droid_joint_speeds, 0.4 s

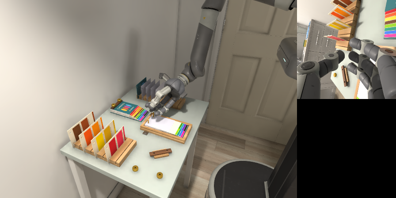R joints 23 70 21 111 97 54 -43, 618 201 113, 48 77 -41, 10 -52 -85, 7, tips 0 -16 176, 30 14 178, 0 14 178, -30 14 178. Torso joints 893. Base. Camera 369 869 599, 32 -79 -53, -93 -37 -1

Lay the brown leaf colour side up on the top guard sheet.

[-0.32, -0.05, -0.08, -0.61, -0.52, -0.28, 0.18, 0.95, 0.000, 0.000, 0.000, 0.000, 0.000, 0.000, 0.000, 0.000, 0.000, 0.000, 0.000, 0.000, 0.000, 0.000, 0.000, 0.000]
